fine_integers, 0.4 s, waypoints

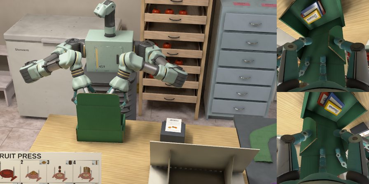R 534 -55 991, 36 33 -87, -5 94 34, 68, tips 0 -43 147, 35 21 147, -37 20 147. L 534 57 991, 35 -34 -87, 5 94 -34, 68, tips 0 43 147, 35 -20 147, -37 -20 147. Base. Camera 1977 223 1938, -86 -2 -51, -4 100 2
53372,-5502,99116,250,27258,4873,6765,0,-4267,14654,3523,2079,14682,-3672,2019,14663,53362,5670,99056,-199,27330,-4931,6784,0,4267,14707,3542,-2046,14657,-3696,-2034,14717,0,0,0

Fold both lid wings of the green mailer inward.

53412,-9456,102364,-1462,25811,6193,6595,0,-4392,14595,3653,2137,14676,-3772,2177,14657,53492,9647,102245,1545,25818,-6200,8207,0,4925,14612,4342,-2547,14657,-4316,-2496,14626,-4,-5,-3
